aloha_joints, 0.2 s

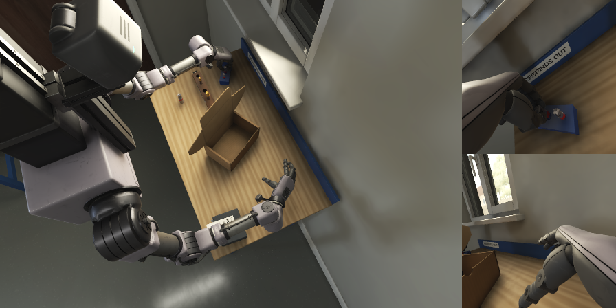R joints 6 9 89 74 -51 -23, 532 -129 919, 12 79 -60, 93 13 35, 96, tips 15 -12 123, 26 105 124, 5 106 125, -16 106 122, -40 102 103. L joints 17 25 70 30 -51 -11, 565 474 865, 3 1 -100, -100 0 -3, 8, tips 14 -34 124, 21 -57 125, 5 -57 125, -12 -43 55, -28 -40 51. Torso joints 564. Base. Camera 257 -384 2026, 12 34 -93, 91 -41 -3
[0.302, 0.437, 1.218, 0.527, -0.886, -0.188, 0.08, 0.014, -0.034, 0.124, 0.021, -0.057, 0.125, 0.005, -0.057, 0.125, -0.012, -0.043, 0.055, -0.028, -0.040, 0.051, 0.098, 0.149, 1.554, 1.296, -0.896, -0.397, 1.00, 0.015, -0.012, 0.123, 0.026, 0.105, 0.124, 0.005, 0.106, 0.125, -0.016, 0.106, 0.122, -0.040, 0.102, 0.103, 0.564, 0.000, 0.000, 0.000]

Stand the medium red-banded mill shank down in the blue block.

[0.303, 0.437, 1.215, 0.527, -0.885, -0.189, 0.09, 0.014, -0.034, 0.124, 0.021, -0.058, 0.125, 0.005, -0.058, 0.125, -0.012, -0.043, 0.055, -0.028, -0.040, 0.051, 0.097, 0.149, 1.555, 1.295, -0.896, -0.396, 1.00, 0.015, -0.012, 0.123, 0.026, 0.105, 0.124, 0.005, 0.106, 0.125, -0.016, 0.106, 0.122, -0.040, 0.102, 0.103, 0.564, 0.000, 0.000, 0.000]
